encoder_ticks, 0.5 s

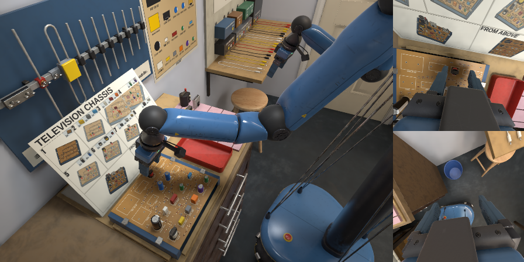R joints -10 -3 122 -3 -102 9, 456 -159 117, 30 0 -96, 0 -100 0, 94. L joints 43 28 76 8 -90 -30, 516 583 93, 26 5 -96, 21 -98 0, 50. Torso joints 811. Base. Camera 64 842 707, 49 -53 -69, -76 -64 -4
1931,2014,3431,2014,892,2150,94,2540,2362,2911,2138,1021,1705,50,811,0,0,2048

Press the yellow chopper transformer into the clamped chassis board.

1931,2014,3431,2014,892,2150,94,2418,2314,3027,2109,966,1828,50,811,0,0,2048
